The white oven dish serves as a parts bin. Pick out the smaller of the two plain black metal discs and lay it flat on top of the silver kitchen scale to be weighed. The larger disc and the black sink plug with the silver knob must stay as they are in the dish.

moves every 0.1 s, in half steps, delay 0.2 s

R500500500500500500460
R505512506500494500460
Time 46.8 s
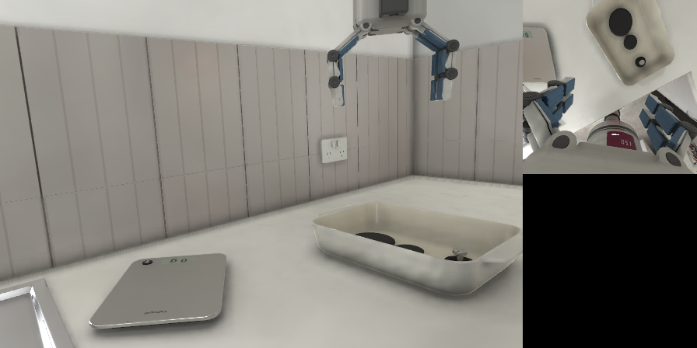C509 R542498379500600500599500484120e551391309

R512532518500484500460
R522554534500472500460
R528572547500464500465
R532580552500460500500
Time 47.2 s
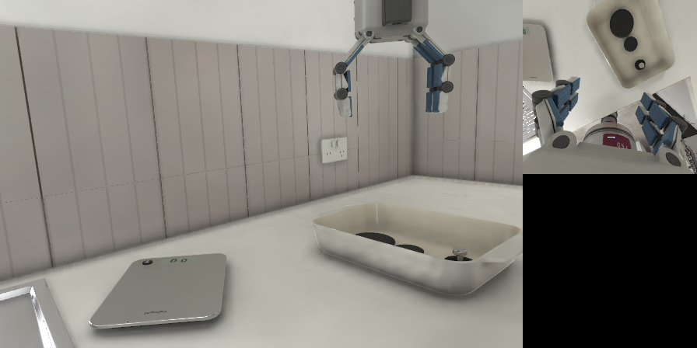C509 R544504382500600500600500494100e552394314

R533584550500458500500
R532584549500458500500
R532584549502458499500
R532584549503458500500
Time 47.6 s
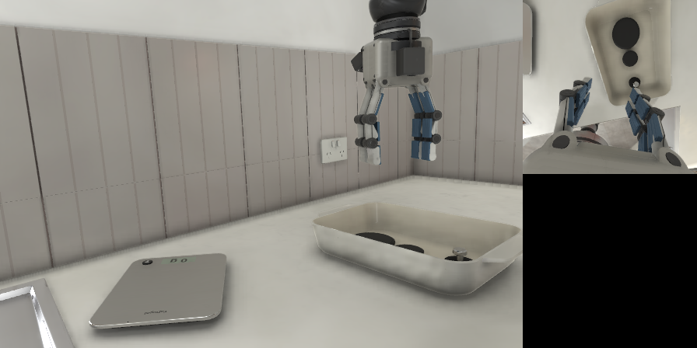C509 R551520392500600499598500522073e554405328

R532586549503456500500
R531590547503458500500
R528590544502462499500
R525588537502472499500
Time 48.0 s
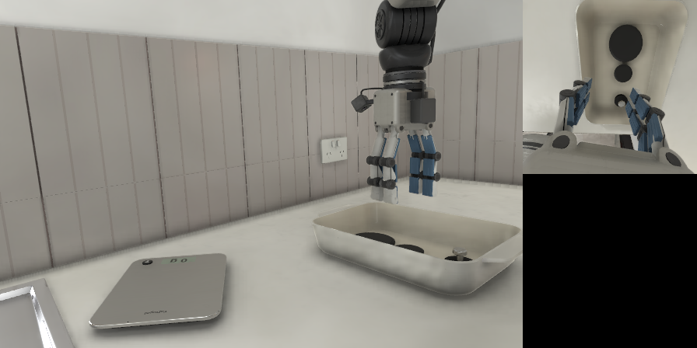C509 R557537401500600500587500549073e557419339

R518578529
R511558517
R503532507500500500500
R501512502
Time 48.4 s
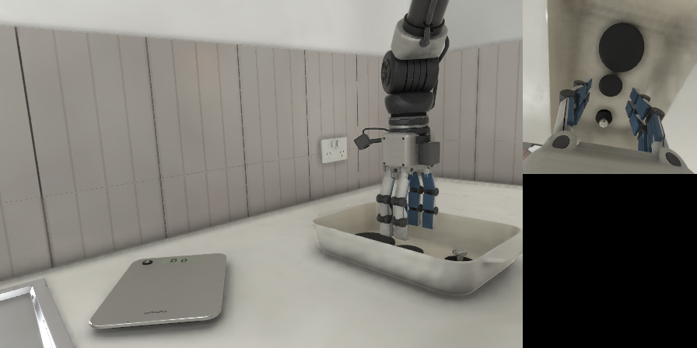C509 R561552407500600500580500560073e559433346

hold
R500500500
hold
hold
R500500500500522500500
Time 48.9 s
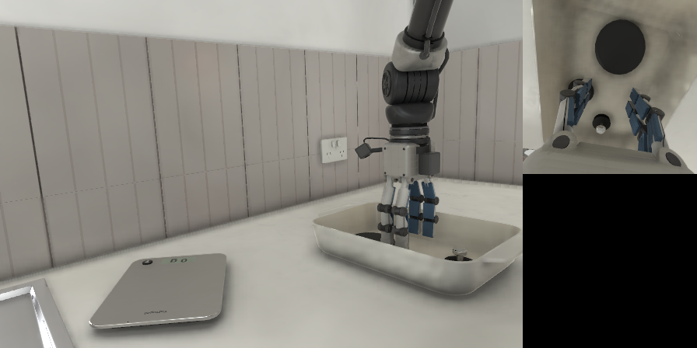C509 R561554407500600500580500560073e559434347

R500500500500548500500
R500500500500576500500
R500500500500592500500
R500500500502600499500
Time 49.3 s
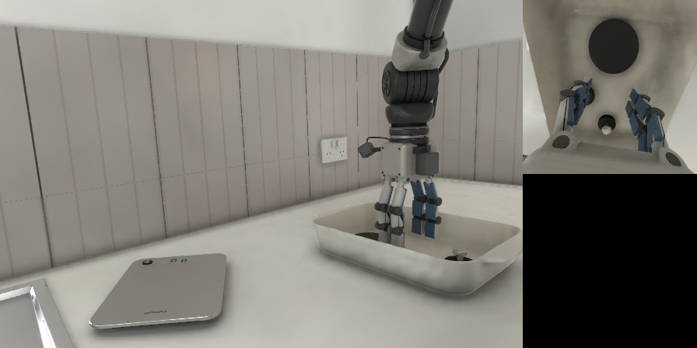C509 R561554407500600500594500535073e559434347

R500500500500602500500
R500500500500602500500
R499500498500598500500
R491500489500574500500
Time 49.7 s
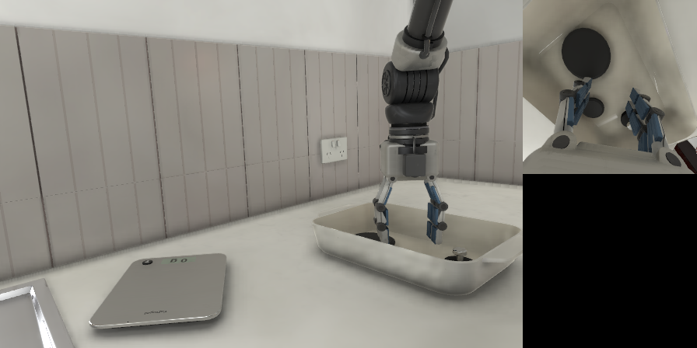C509 R561554407500600500595500468073e559434347

R482500478500548500500
R476498468500536500500
R471498461500534500500
R466500455500526500500
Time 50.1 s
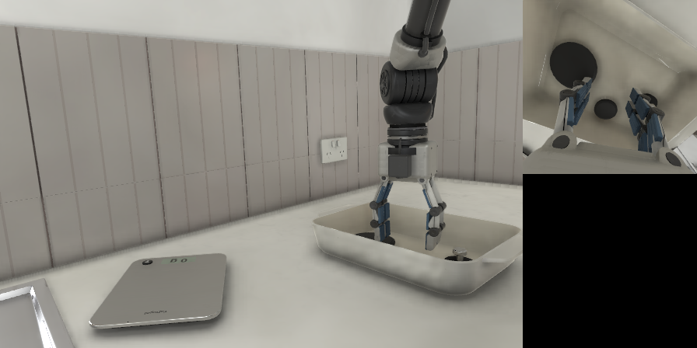C509 R558554404500600500574500433073e558432346

R467502452
R476502468500504500500
R489500483
hold
